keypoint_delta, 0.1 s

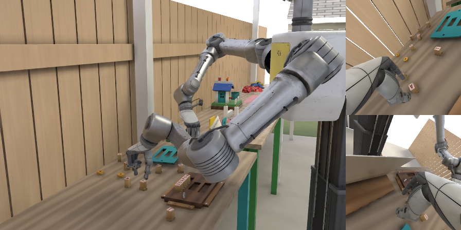R 89 430 1425, 0 100 0, 24 0 -97, 25, tips 14 22 133, 17 79 135, 7 47 80, -11 44 71. L -125 473 1169, 0 100 0, 75 0 -66, 25, tips 14 -22 134, 16 -80 136, 6 -47 80, -11 -43 71. Base. Camera 543, 0 21 98, 100 1 0

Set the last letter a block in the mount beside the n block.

R500500500499500504501500495t500500500i500500500m500500500r500500500 L500502499501499500501499500t500500500i500500500m500500500r500500500 B500500500
